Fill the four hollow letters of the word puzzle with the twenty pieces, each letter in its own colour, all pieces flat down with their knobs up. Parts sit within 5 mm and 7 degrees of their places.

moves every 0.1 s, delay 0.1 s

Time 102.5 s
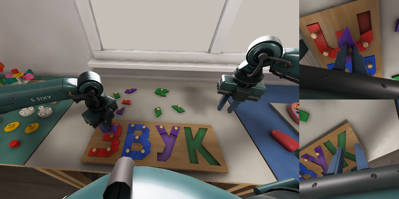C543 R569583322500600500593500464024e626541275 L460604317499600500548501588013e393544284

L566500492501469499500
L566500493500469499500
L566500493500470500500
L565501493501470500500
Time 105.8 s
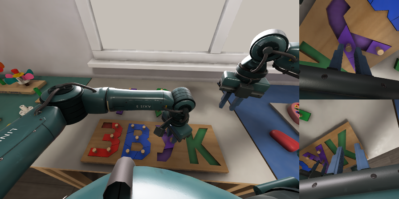C543 R569578322500600500593500464024e625541275 L522611309500600500455500589024e447552301

R500472500 L460488514500511500500
R500479500 L447494518499515500500
R499489500 L442498520499517500500
R500496500 L441500521500517500500
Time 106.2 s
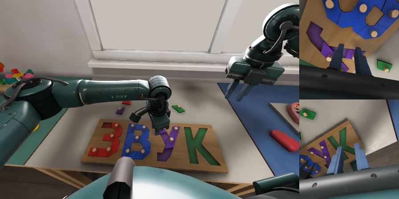C543 R569567322500600500593500464024e624539278 L503606316500600500472500596024e432548301

L440501521500517500500
R500500500 L439500521500517500500
L439500521500518501500
L440500521500518501500
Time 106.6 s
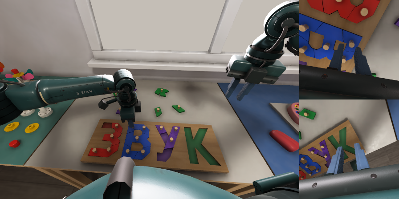C543 R569567322500600500593500464024e624539279 L476606325501600500498500600024e410546295

L441497521499517500500
L439494521499517500500
L439491522500518500500
L439491522500518500500
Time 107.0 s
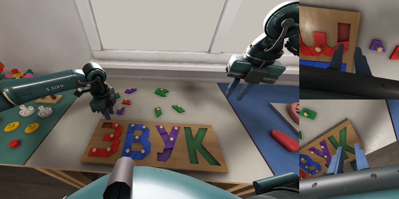C543 R569567322500600500593500464024e624539279 L450605335501600500523500597024e395545286

L440491521500517501500
L440492521500517501500
L447493519500516500500
L453494517500515500500
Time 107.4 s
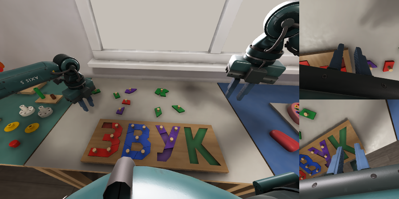C543 R569567322500600500593500464024e624539279 L425601344500600500547500588024e387543280

L468496511501510500500
L483498506501505500500
L494499502500502501500
hold
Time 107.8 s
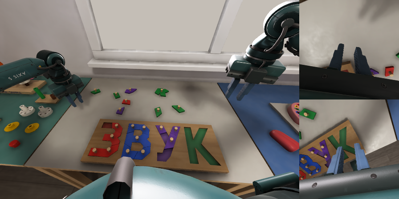C543 R569567322500600500593500464024e624539279 L413599348501600500557499582024e385542278

hold
hold
B500500497
B501499488
B501497475
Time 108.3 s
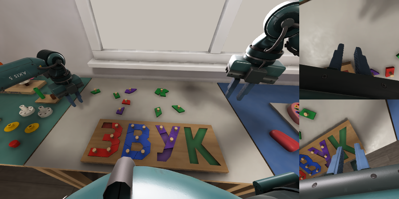C543 R569567322500600500593500464024e624539279 L413599348500600500558500582024e385542278

B501496463
B502495451
L500500500 B503494441
B503493434
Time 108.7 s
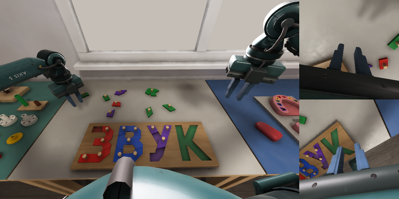C543 R569567322500600500593500464024e624539279 L413599348500600500558500582024e385542278

B502493428
B502493424
B503493425
B503492425
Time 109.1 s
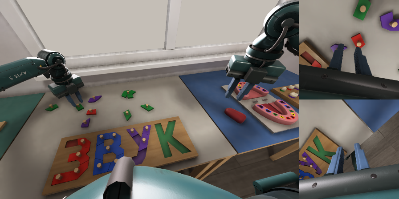C543 R569567322500600500593500464024e624539279 L413599348500600500558500582024e385542278

B503493429
B503494436
B502495444
B502495455
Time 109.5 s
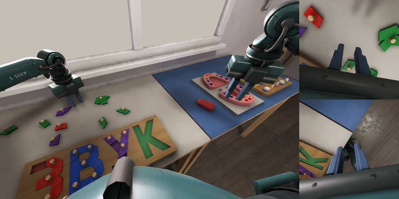C543 R569567322500600500593500464024e624539279 L413599348500600500558500582024e385542278

B501496466
B501498478
hold
hold
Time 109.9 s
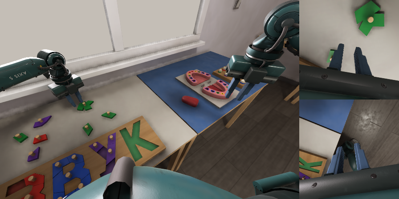C543 R569567322500600500593500464024e624539279 L413599348499600500558500582024e385542278

hold
hold
hold
L498505504
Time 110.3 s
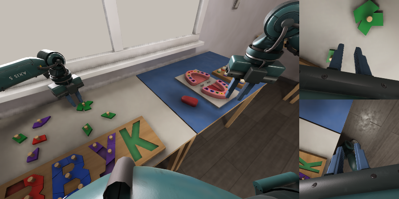C543 R569567322500600500593500464024e624539279 L413599348500600500558500582024e385542278

L495510510
L489517523
L485521533
L485524533
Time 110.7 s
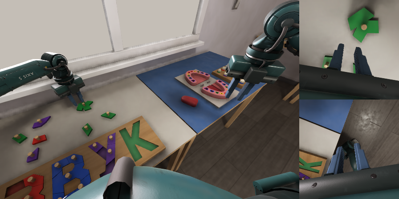C543 R569567322500600500593500464024e624539279 L409604355500600500558500582024e389544281

L487523527
L492516517
L497508507
hold
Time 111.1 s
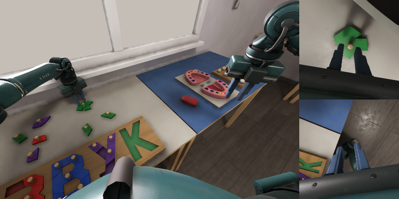C543 R569567322500600500593500464024e624539279 L405613365500600500558500582024e401548290

hold
hold
L501504501
L502509501
L502514501
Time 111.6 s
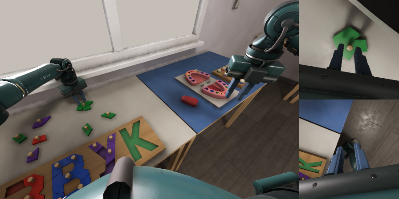C543 R569567322500600500593500464024e624539279 L405614365500600500558500582024e402549290

L501516500
L500512500
L500507500
hold
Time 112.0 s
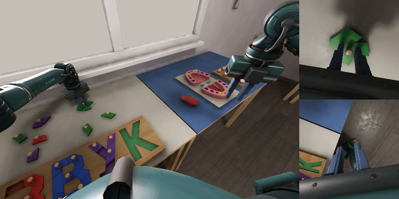C543 R569567322500600500593500464024e624539279 L405619365500600500558500582024e404552291

L500501500
hold
hold
L500501500500500500476
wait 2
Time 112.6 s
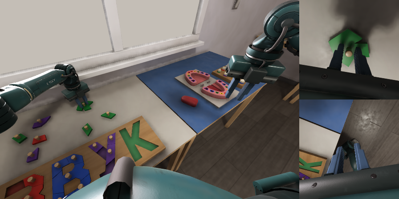C543 R569567322500600500593500464024e624539279 L405620365500600500558500582020e404552291

hold
L500492500
L501477499
L507467496500499500500
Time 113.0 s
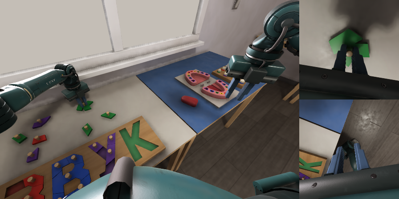C543 R569567322500600500593500464024e624539279 L405619365500600500558500582013e404552291

L516469489500498500500
L528477480500496500500
L540483472500494500500
L548490466499493500500
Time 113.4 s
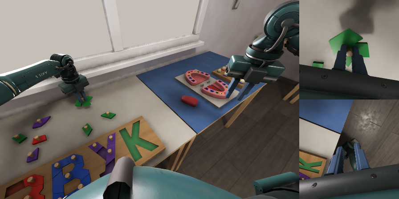C543 R569567322500600500593500464024e624539279 L412607361499600501555500583013e396546287

L551496464499492500500
L551500464499492499500
L552501464500492499500
L553501463500492500500
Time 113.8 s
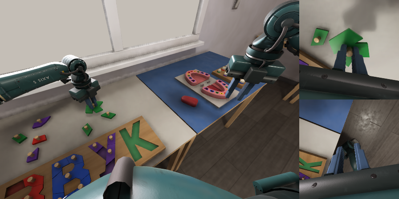C543 R569567322500600500593500464024e624539279 L433604346499600500545500589013e391544283

L553501463500493500500
L553500464499493500500
L552500464499492500500e517499513
L552501464500492500500
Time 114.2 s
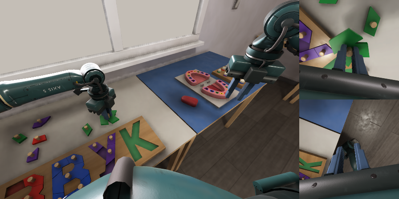C543 R569567322500600500593500464024e624539279 L456604330499600500535500594013e395545286

L551503465500493500500
L544507470500494499500
L533511476500495499500
L521513485500496500500
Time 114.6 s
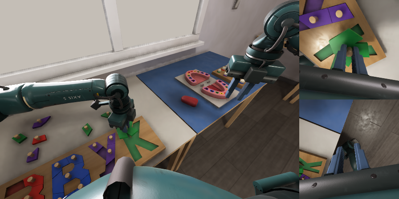C543 R569567322500600500593500464024e624539279 L477606315499600500525500597013e405546293

L510514493
L503513498
L500510500
L499506501
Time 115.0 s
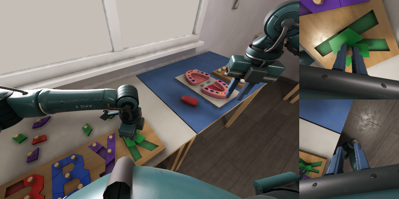C543 R569567322500600500593500464024e624539279 L483611310499600500522500598013e410550294

hold
hold
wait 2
L500502499500499500500
L500504499500498500500
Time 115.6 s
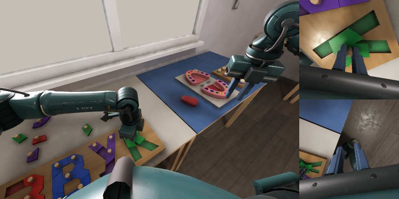C543 R569567322500600500593500464024e624539279 L482613311499600500522500598013e410551294

L500506499
L501506500
L501507500
L500507500
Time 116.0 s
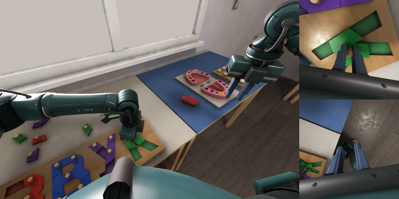C543 R569567322500600500593500464024e624539279 L483615310499600500520500598013e410552294

L500505500
hold
hold
L500501500500500500511
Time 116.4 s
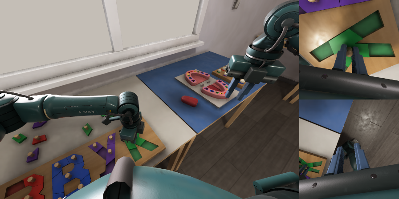C543 R569567322500600500593500464024e624539279 L483617310499600500520500598013e410553294

hold
hold
hold
L499494501
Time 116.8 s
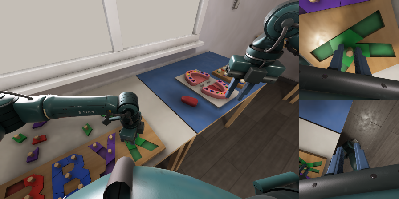C543 R569567322500600500593500464024e624539279 L483617310500600500520500598023e410553294

L499482501
L492475502500501500500
L481478504500502500500
L466485507500503500500
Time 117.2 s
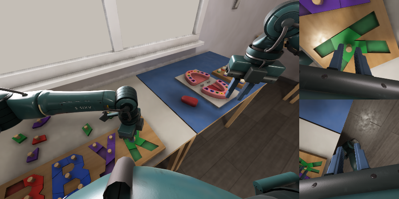C543 R569567322500600500593500464024e624539279 L481611311499600500521500598024e408550294

L452491510500504500500
L442496512499505500500
L439499513499505500500
L438500513500505500500
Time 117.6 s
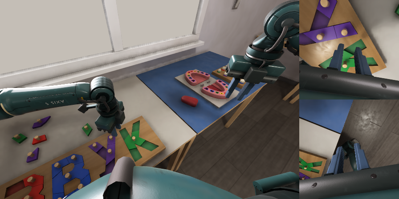C543 R569567322500600500593500464024e624539279 L462606315500600500527500596024e393546285

L438500513500505500500
L438501513500505500500
L438501513500505500500
L438500513500505500500e483494475
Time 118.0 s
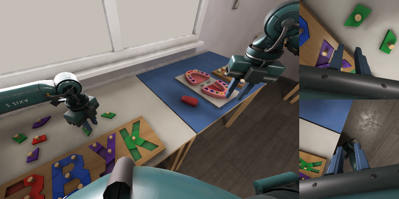C543 R569567322500600500593500464024e624539279 L435606321500600500534500594024e379545270

L438500513500506501500
L437500513500506501500
L439500513499505500500
L437500513500505500500
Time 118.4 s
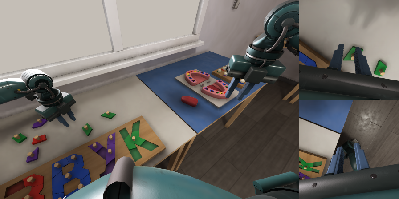C543 R569567322500600500593500464024e624539279 L408606327500600500541500591024e373543260

L438500513500506500500
L439501513500506500500
L440504513500505500500
L448509512500504501500
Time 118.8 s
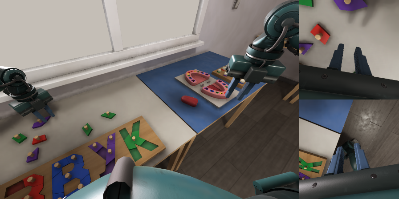C543 R569567322500600500593500464024e624539279 L381606332501600500548500588024e372544258

L459513509500504501500
L475513506
L489510504
L498507502
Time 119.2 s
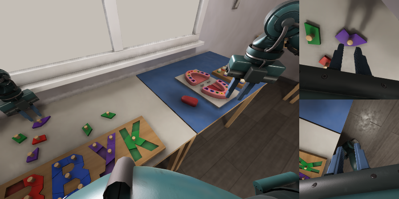C543 R569567322500600500593500464024e624539279 L363611336500600499552500585024e374546263

hold
hold
hold
hold
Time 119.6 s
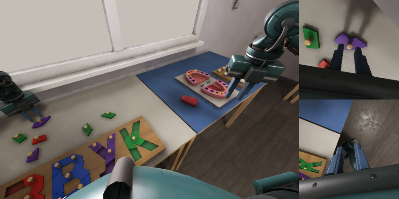C543 R569567322500600500593500464024e624539279 L362613337500600499552501585024e375547263

L500504501
L500509501
L501514501
L501517500
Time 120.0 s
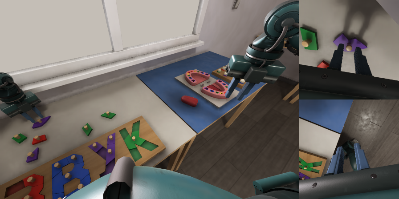C543 R569567322500600500593500464024e624539279 L362615337500600500552500585024e375548264

L500513499
L499507500
L500503500
hold
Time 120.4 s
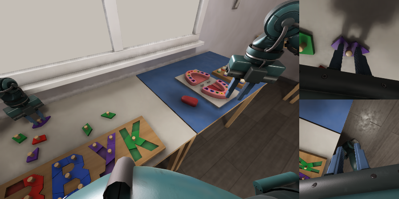C543 R569567322500600500593500464024e624539279 L362620337500600499552500585024e376550264

hold
hold
L500500500500500500476
hold
hold
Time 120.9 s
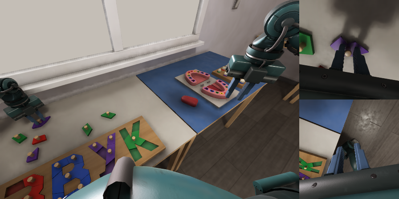C543 R569567322500600500593500464024e624539279 L362620337500600500552500585015e376550264

hold
L500492500
L501477499
L507468496e493483490
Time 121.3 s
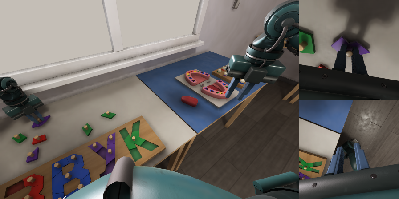C543 R569567322500600500593500464024e624539279 L363617337500600499552500585013e375549264

L517469490
L531477483500498500500
L546484475500497500500
L555490470500497499500
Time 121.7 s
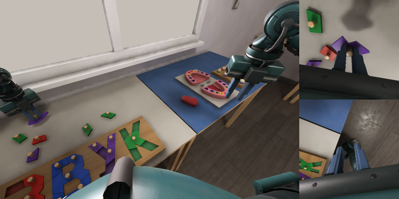C543 R569567322500600500593500464024e624539279 L372606331499600500551500586013e371543258

L559495468499497499500
L559499468499496499500
L559501467499496500500
L559501467500497500500
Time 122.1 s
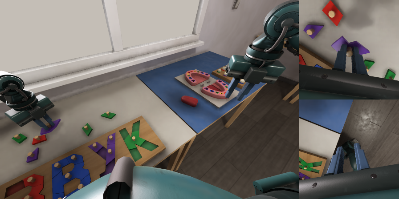C543 R569567322500600500593500464024e624539279 L397604317499600500546500589013e368542249

L560501467500497499500e502498505
L559501468499497499500
L559500469499497499500
L560500468500496500500
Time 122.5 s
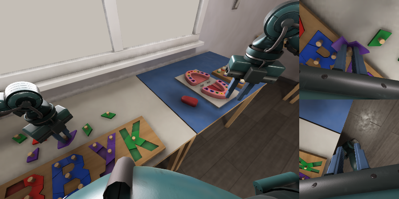C543 R569567322500600500593500464024e624539279 L422604303499600500542500591013e368542250

L560500468500496500500
L559502468500497499500
L558504469499497499500
L550507472499497500500e532507544
